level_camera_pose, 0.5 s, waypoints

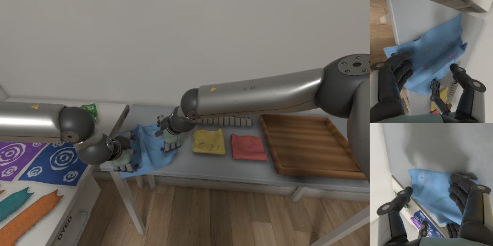R -82 504 504, -34 79 51, 38 61 -70, 79, tips 0 -49 145, 23 46 147, 0 47 147, -23 48 147. L -192 504 422, 7 79 61, 9 -62 78, 79, tips 0 49 145, 23 -48 146, 0 -47 147, -23 -48 147. Base. Camera 549, 0 65 76, 100 0 0
R479626376466579551538561430079t500500500i500500500m500500500r500500500 L452626356507579561509438578079t500500500i500500500m500500500r500500500 B500500500

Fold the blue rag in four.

R484626371474579556527561426079i500504500m500501499r500499500 L452626356507579561509438578082i500498501m500498500r500499500
